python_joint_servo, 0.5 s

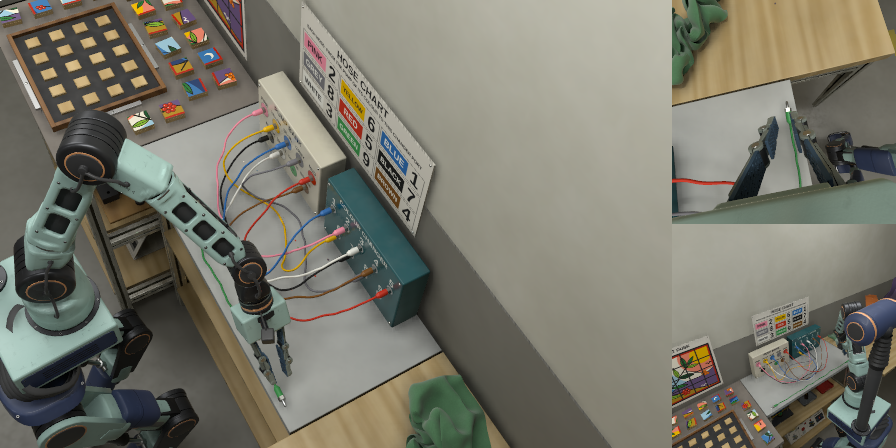R joints 20 20 -21 125 -32 25 81, 324 -355 85, -2 -42 -91, -100 5 0, 24. Torso joints 316. Base. Camera -12 -875 1543, 37 42 -83, 81 -58 6
arm.servo_j([0.356, 0.346, -0.358, 2.180, -0.555, 0.437, 1.421])
arm.gripper.move(0.024)
torso.move(0.316)
base.move(0.000, 0.000, 0.000)

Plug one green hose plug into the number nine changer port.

arm.servo_j([0.366, 0.376, -0.345, 2.167, -0.569, 0.440, 1.484])
